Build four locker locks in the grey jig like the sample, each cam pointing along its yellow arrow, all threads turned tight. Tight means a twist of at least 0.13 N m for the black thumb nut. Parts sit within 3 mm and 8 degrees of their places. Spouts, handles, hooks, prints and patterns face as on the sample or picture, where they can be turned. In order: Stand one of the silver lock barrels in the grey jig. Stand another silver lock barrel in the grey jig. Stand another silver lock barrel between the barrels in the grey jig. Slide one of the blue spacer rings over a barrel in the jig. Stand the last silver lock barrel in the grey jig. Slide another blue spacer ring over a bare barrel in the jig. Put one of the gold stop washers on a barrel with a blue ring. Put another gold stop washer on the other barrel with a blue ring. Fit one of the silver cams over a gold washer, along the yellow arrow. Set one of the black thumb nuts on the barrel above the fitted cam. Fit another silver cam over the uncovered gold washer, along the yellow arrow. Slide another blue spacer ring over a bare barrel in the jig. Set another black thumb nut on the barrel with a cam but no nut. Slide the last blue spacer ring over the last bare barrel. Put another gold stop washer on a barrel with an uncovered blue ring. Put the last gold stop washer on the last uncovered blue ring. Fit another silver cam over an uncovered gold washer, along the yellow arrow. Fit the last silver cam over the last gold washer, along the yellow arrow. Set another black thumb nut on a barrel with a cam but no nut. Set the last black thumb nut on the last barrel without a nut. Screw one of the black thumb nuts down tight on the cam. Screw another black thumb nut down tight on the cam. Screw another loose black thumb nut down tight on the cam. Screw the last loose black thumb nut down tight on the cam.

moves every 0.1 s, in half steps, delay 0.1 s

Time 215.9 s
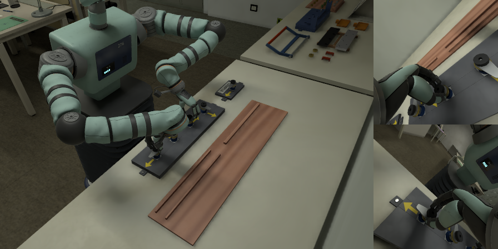C541 R461685435500600501427499568020t513524604i520556605m506557605e412630401 L491686478500600499411500545021t513477604i520443605m505444605e520626542

R497498502498572501500t501508498i499495499m500496499e454504481 L498498504502570499500t500495498i499502499m500504499
R497498502498596501500m500496499 L498498504501596502500t500496499i500502499m500504499
R497498502498606501500t502508498i500495499m499496499 L499498505500606500500t500495499i500503499m500505499e512498597
R496498500499608498500t502510498m499495499 L499498505500608500500t500494499
R496498500499606498500t502511497i499495499 L499498503499606503500t500492498i499504499m500505498
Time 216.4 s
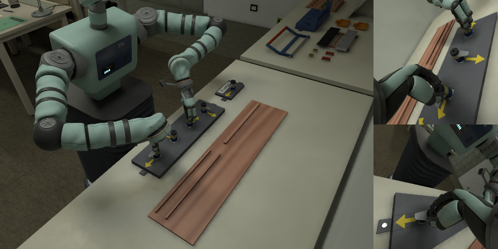C541 R460686435500600499504501600017t512525604i520555605m505555605e393630394 L491686478501600502476499597018t514476604i520445605m505445605e523627563

R498498501500602500500i499494499m500495499e428478488 L501498502499602503500t500490497i499505499m500506498
R498498501502598499500t502509498i499495499 L504498502498598501500t500489497m500507498
R497500502499596498500t501507498m500496499 L505498501498594501500
R497500502500596500500t501505499i499496499m500497499 L503498501498594501500t499490497
R496498505500594500500t501503499i499497499m500498499 L500498500499594503500t499491498
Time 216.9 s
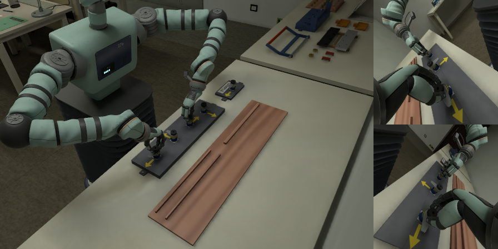C541 R460686435499600499583501556017t513525604i520555605m505555605e378622393 L492686479501600500564499577017t514475604i520445605m505445605e523623563

R497500506500594500500t501502500i499498500 L500498500501596502500
R498500504499602498500t501502500 L500498500500602500500t499493498i500504499m500506498
R499498503499608498500t501504499i500497499 L497498499500606500500t499493498i500503499m500505498
R502498503499610498500t501505499 L498498501500608500500t499494499i500502500m500504499
R502498503498604497500t501503499i500498499m500498500 L500498500499604498500t499496499i500501500m500503499
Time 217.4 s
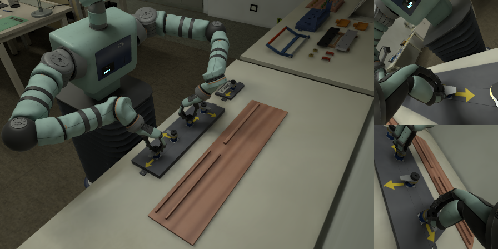C541 R460686435498600501593502463018t512525604i520555605m505555605e384629393 L492686478499600500600501490018t513476604i520445605m505446605e520629544

R500496504496584498500t500501500i499500500m500499500 L500498500501584497500t500499500i500501500m500501500e476488431
R500496504497558499500t500499500i499501501m500501500 L499496503501558497500t500501500i500500499m500499500
R500496504497530499500t500498500i500502501m500502500 L499496503502530499500t500501500i500499500m500499500
Rt500498500i500502500m500502500 Lt500502500i500498500m500498500
Rt500497500i500503500m500503500 Lt500502500i500497500m500498500
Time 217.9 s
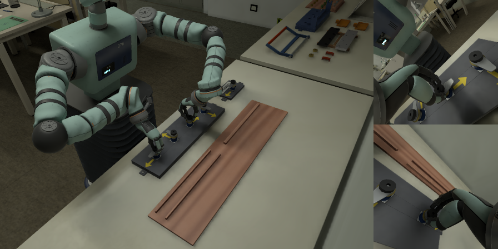C541 R460686435500600500567500425022t512523604i520557606m505557605e397632396 L492686478499600500584501446021t513477604i521444605m505444605e516628533

R499498503500500500500t500496500i500504500m500504500 L499498503t500503500i500496500m500496500
Rm500503500 Li500498500
Rt501497500m500501500 Lt500502500
Lt500502500i500499500
Lm500499500
hold
Rm501501500 Lt500501500
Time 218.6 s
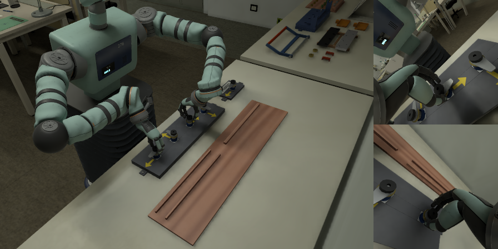C541 R461686435500600500567500425030t513518604i520561606m506561605e398632396 L492686478500600500584500446030t513482604i521440605m505439605e516628533

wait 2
R499494503500486500500 L499496503499486498500
R499492503500464500500 L499492503499462498500
R498492501500436500500 L498490504498436501500
R497492502501410502500 L498492504498410501500
R497494502501396502500 L498494504500396500500e523498584
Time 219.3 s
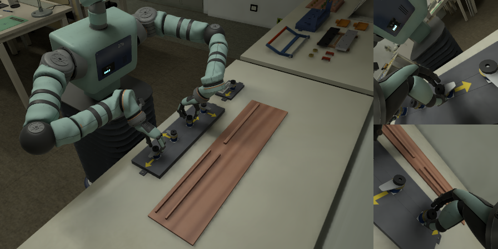C541 R460685435498600500593501463031t513518604i520561606m506561605e385630393 L492685478501600500600499490030t513482604i521440605m505439605e520628544

R498496501502390499500 L498496504500392500500
R497496499503392498500 L499498503498394501500
R499496498503400498500 L499498503498398501500
R503494498502404499500 L499498503498402501500
R503494498501406497500 L499498503498406501500
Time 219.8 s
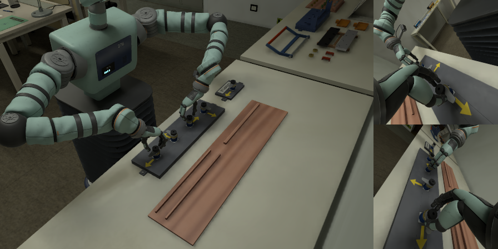C541 R460685435498600499582502557031t513518604i520561606m506561605e377622393 L492685478501600501562499578030t513482604i521440605m505439605e523622563

R500496500503408498500 L497498502498410501500
R498496501502410499500 L494498501500412500500e500510507
R499496503500410500500 L496496500500410500500
R502498503500404500500e579514512 L498496501498404501500
R501498502500398500500i500497499 L500496500497396499500i499499501m500501500
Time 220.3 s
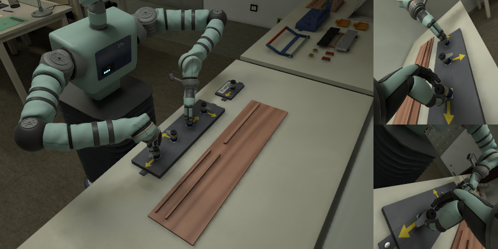C541 R460685435500600500508500600031t513518604i520561606m506561605e392628394 L491685479499600501480499598030t513482604i521440605m505439605e523623564

R499498503500394500500t500504500i500494499m500495500 L499498498499392498500t500495500i499504501m500505500
R499500503498392501500 L499500498499390498500
R500502500497406499500t500504500 L499500498501404497500i500505500m500504500
R500502500497428499500t500501500i500501500m499500500 L499500498501428497500t500496499i500503499m500503499
R499500503498470501500t500504499i500498499m499499499 L498500501501470497500t500492498i500504498m500505498
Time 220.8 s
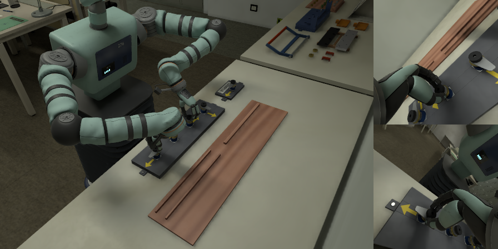C541 R461685435500600501427500568022t513522604i520556605m506557605e412629401 L491685478499600499411500545021t513477604i520444606m505443605e520625542

R498498504498518501500t501509498i499495499m500496499 L498500504501520497500t501488496i499506498m500507497
R497498502498560501500t501512497i499493499m500495498 L499500503502560499500t501491498i499505499m500505498
R497498502498592501500t501506499i499496500m500498500 L499498503503590501500t501491498m500505498
R497498502498606501500t501507498i500495499m500497499 L499498505500604500500t500490497m500506498
R496498500500608500500t502508498e414494476 L499498505498610501500t500490497
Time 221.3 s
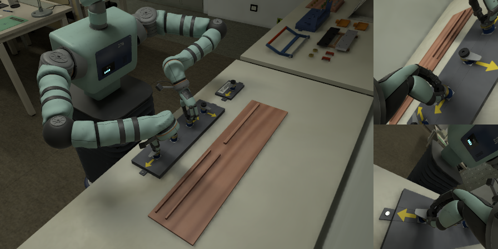C541 R461686435499600500477500597018t512525604i520555605m505555604e400630396 L491686478500600501451499587017t514475604i519445605m505444605e522628558

R496498500499606498500t502510497i499494498m500496499 L500500504500608500500
R498498501499600498500 L499500503500600500500t499491498
R498498501502596499500t503511497i499493498m500495499 L501498502498594501500
R497500502502594499500 L504500502498592501500t499492498m500505499
R497498502499592498500t503510498 L504500500498590501500t499493498i500504499
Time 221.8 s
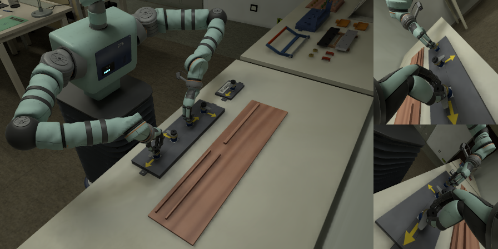C541 R460686435499600500566501575017t512525603i520555605m506554604e380624393 L491686479501600501542499591017t513475604i519445605m506444605e523621565

R498498504500592500500 L502498499501592502500
R497500506500592500500t503508498i499494499m499496499 L500498500501594502500t499495498i500503499
R497500506500598500500t503507498i499495499m499497499 L500498500499598503500m500504498
R499500505499606498500t503506499m500499500 L500498500500604500500t500495499m500504499
R500500504499610498500t503504499i499497499 L500498500500608500500t500494499
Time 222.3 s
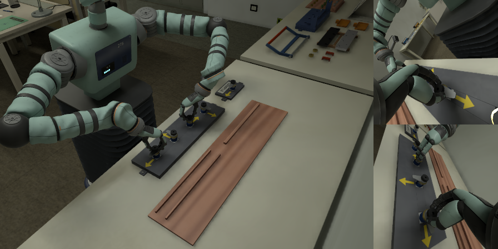C541 R460686435498600500600502494017t512525604i520555605m505554604e379626393 L492686478500600500598500521018t513476604i520446605m506444605e522628551

R502498503501610497500t503503499 L500498500500608500500t500491498i499504499m499505499e476496403
R500498504498594497500t501502500i500498500m500499500 L500498500502594499500t500496499i500502500m500503499
R500498504497572499500t499500500i500499500m499500500 L500498500502572499500t500500499i500499500m500500499
R500496504497544499500t499499500i500501500m499501500 L498498501501544497500t500502500m501499500
R500496504497518499500t500499500i500502500m500502500 L499498503501518497500t499502500i500498500m500498500
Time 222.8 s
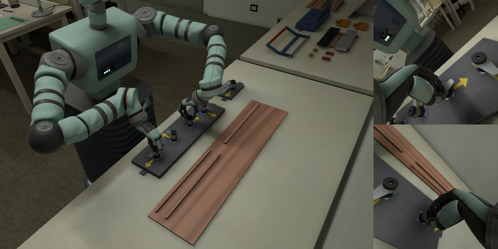C541 R460686435500600500568500427019t511523604i520555605m505555605e397632396 L492686478500600500585500448020t514476604i520444605m506443605e516627533

Rt501498500i500503500m500502500 Lt499503500i500498500m500497500
Rt501497500i500504500m500503500 Li500497500m500497500
R499498503m500503500 Lt500503500
Rt500497500m500503500 L498496501i500497500m500498500
Ri500501500 L498496501500498500500t500503501
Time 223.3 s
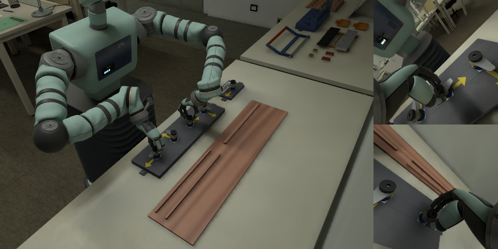C541 R461686435500600500567500425027t512520604i520560605m505559605e398632396 L492686478500600500584500446027t513480604i520441605m506440605e516627533

R498496504500484500500t501498500m501502500 L499494503500482500500
R498492504500460500500i500501500 L498492504500460500500
R498492501501434502500e434484485 L498492504500434500500
R498494501501408502500e415472485 L499492503500408500500
R497494502502394499500 L498494504498394501500
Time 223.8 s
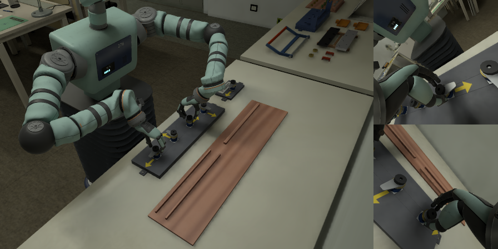C541 R460685435498600500594501465030t513518604i520561605m506561605e385629393 L492685478501600501600499492030t513482605i520440605m506439605e520627544

R497494502502392499500 L499496505498392501500
R498496501502396499500 L500498504498396501500e513482578
R501496497502402499500 L499498503498402501500
R502496496502406499500 L498498501500406500500
R503496498502410499500 L498498501500410500500
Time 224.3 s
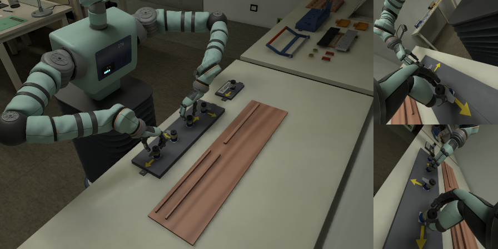C541 R460685435499600499582502557030t513518604i520561605m506561605e378621393 L492685478501600501562499578030t513482605i520440605m506439605e523621563

R500496500503412498500 L497496502498414501500
R499494503502410499500 L495496503498412501500e499518514
R499496503500408500500 L497498502500408500500
R501498502500402500500 L500498500499400498500
R501498502500396500500 L499496498499394498500t500499500
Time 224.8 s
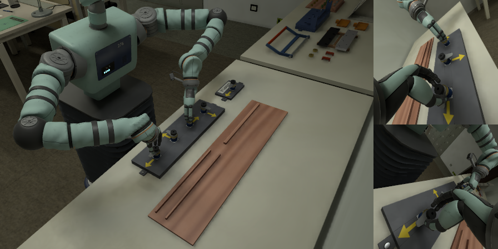C541 R460685435500600500508500600030t513518604i520561605m506561605e392628394 L491685479500600501480499598030t513482605i520440605m506439605e523623564

R499498503500392500500t500504500i500495500m500496500 L498498497499392498500t500494500i500504500m500504500
R499500503498392501500 L499500498499392498500
R501502502498406501500t500504500i500495500m500496500 L499500498501406497500i500504500m500504500
R499502503498428501500t500501500i499499500m499500500 L500500500501428497500i499500500m500501500
R498500501497470499500t500505499i499498499m500498499 L498500501501470497500t501494498i499502499m500503499
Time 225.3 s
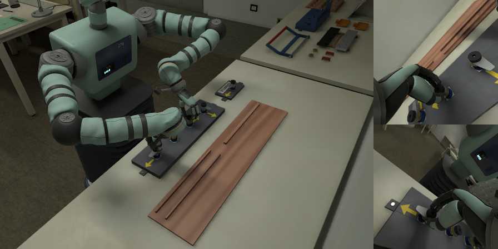C541 R461686435500600501427499568022t513522604i520556605m506557605e412629401 L491686478499600499411500546021t513477605i520444605m506443605e520624542

R498498501497520499500t500510498i499495499m500495499 L498500501501518497500t501489497i499504499m499505498
R497498502498560501500t501512497i499494498m500494498e465500483 L499498503502558499500t501488496i500506499m499506498
R497498502498590501500i499494499 L498498504500590500500e517516589
R497498502498604501500t502511497i499493498m500495498 L500498504500606500500t500490497m500506498
R497498502500608500500m500496499 L500498504500610500500
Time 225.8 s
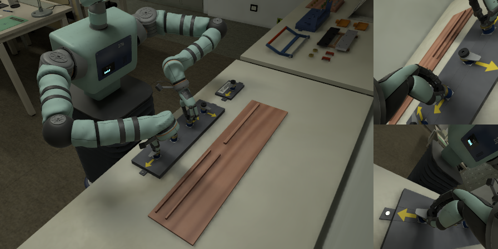C541 R461686435499600500477500597017t512525604i519555605m505554604e400629396 L491686478500600501451499587017t514474603i520445605m505444605e523626558

R497498502500606500500 L499498503500606500500
R497498502500600500500 L499498503498600501500
R497498502501596497500 L502498503499596503500
R498498501499594498500t502510498i500495499 L504498500498590501500e500492493
R497498502500592500500t502509498m499497499 L503498498498588501500e500530484
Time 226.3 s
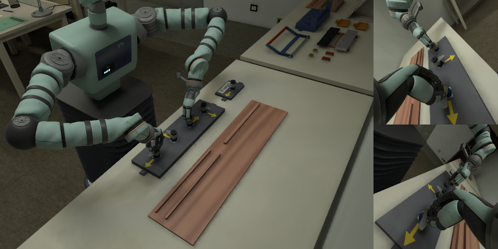C541 R460686435499600499566501575017t512525604i520555605m506554604e381624393 L491686478501600501542499591017t514474604i520445605m505444604e523620565

R498498504500592500500t502508498 L501498502500592500500
R497500506500592500500t502507498i499496499 L500498500500596500500
R497500506499596498500t502505499m500498500e498536501 L500498500500600500500
R500500504499604498500i499497499m500499500 L498498501500604500500t498490498
R501498502499610498500t503505499 L497498499500608500500
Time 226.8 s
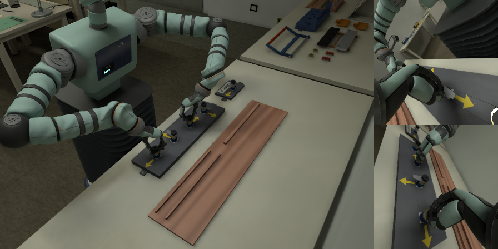C541 R460686435498600500600502494018t512524604i520555605m505555604e379627393 L492686478500600500598500522017t514474604i520446605m505444604e521629552

R502498503499610498500 L500498500500610500500
R500498504498596497500t501502500i500498500m500499500 L500498500502594499500t500495498i500502499m500503499
R500496504496572498500t499500500i500499500m500499500 L498498501501572497500t501500499i500499500m500499500
R500496504497544499500t499499500i500501500m500501500 L498498501501544497500t501501500i500499500
Rt500498500i500502500m500502500 L498498501501518497500t500501500i500498500m500498500
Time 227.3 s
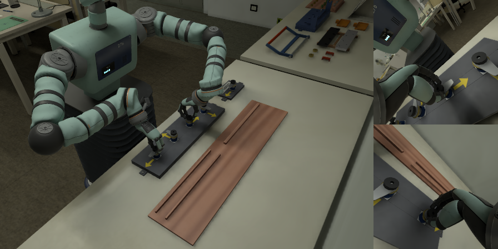C541 R460686435500600501568500426019t511523604i520556605m505555605e396633396 L492686478499600500586501448019t514475604i520445605m505443605e516629534

Rt501498500i500503500m500503500 Lt499502500i500498500m500498500
Rt501496500i500503500m500504500 Lt499503500i500497500m500497500
Rt500497500 L499496503t499503500m500499500
Rt500497500i500502500 Lt500503500i500498500
Lt499503500i500498500m500499500
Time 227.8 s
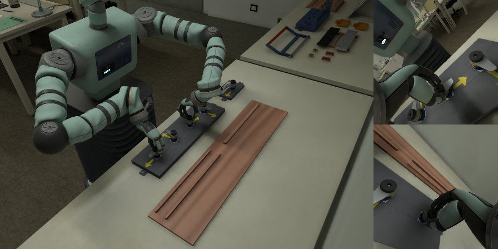C541 R461686435500600500567500426027t512519604i520559605m505560605e397633396 L492686478500600500585500447025t514479604i520441605m505440605e516628533

R498496501500486500500 L499496503500484500500t499503500
R498492501500462500500t501499500i500501500m500501500 L499494503500460500500
R498490501500434500500 L500492504500432500500e520498551
R497492502500408500500 L499492505500408500500m500500501
R497496502500394500500 L498494504499396498500
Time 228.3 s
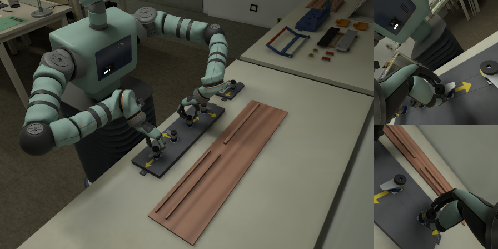C541 R460685435499600500593501465030t513518604i520561605m505561605e384631393 L492685478500600501600500493029t513481604i520440605m505439605e520628544

R498496501502390499500 L499496503498392501500t500501500
R500496500502394499500 L499498503498394501500
R501496497502398499500 L499498503498398501500e508470565
R501496497502404499500 L499498503498402501500
R502494499503408498500 L499496503500408500500
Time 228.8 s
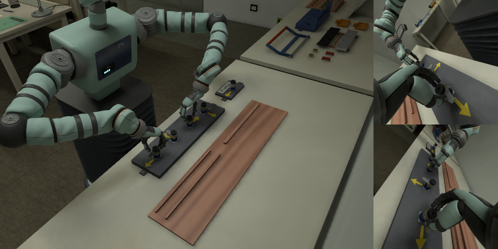C541 R460685435499600499581501559030t513518604i520561605m505561605e377623393 L492685478501600501561499580030t513482604i520440605m505439606e523622563

R501494502502408499500 L495496503500410500500
R501496502502406499500 L494498501498410501500e500524512
R499498503503406501500 L496498500498408501500
R501496502500402500500 L500496500497398499500
R501496502500396500500t500501500i500499500m501499500 L502494499499392498500t500499501m500502500
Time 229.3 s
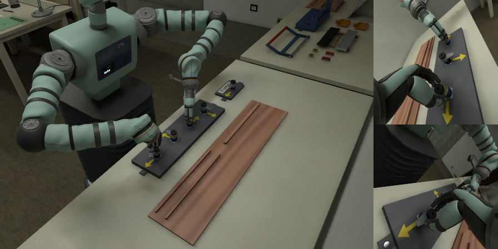C541 R461685435500600501504499600030t513518604i520561605m505561605e393630394 L491685479499600501476499597030t513482604i520440605m505439606e523625564

R499500503498392501500t500505500i500496500m501496500e594500526 L499498498499390498500t500496501i500504501m500505500
R498502501497392499500 L499500498501394497500t500496500
R500502500497410499500i500496500m500496500 L499500498501410497500t500495500i500504501
R499502503498436501500i500499500m500499500 L497502499501434497500t500495499i499502499m500503499
R498500501498480501500t500499500 L498500501501480497500t500491498i499503498m500505498
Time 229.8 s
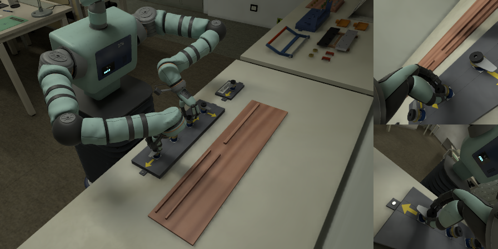C541 R461686435500600501426499567021t513523604i520557605m506557605e412629401 L491686478499600499410500544021t513477605i520444606m505444606e519625542

R498498501498528501500t500502500i500499500m500499500 L499498503502528499500t500499500i500501500m500501500
R497498502497568499500t500507498i500496499m499497499 L498498504502566499500t500501500i500499500
R497498502498594501500t501512497i499494499m499494499 L498498504500594500500t500496499i500501500m500503499
R497498502500606500500t501512496i499494498m500494498 L500498504500606500500t500491498i500504499m500505498
R497498502500610500500i499493498 L500498504500610500500m500505498
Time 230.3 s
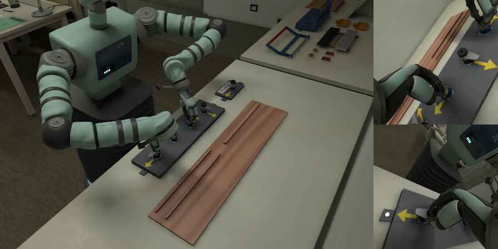C541 R461686435500600500481500598017t512525604i520555605m505554605e398631396 L491686478500600501454499589018t513475604i520445605m505445605e522629559

R497498502500606500500t502511497e418486483 L499498503500606500500m500505498e505468553
R497498502500598500500i499494499 L499498503498600501500t499494498
R498498501499596498500 L502498503499596503500t499496499i499502500m500504499
R498498501499596498500t502510498 L505498501499592503500t499497499i499501500m500503500
R497498502500594500500t502508498i499496499m499497499 L504498500498592501500t499498500m500502500
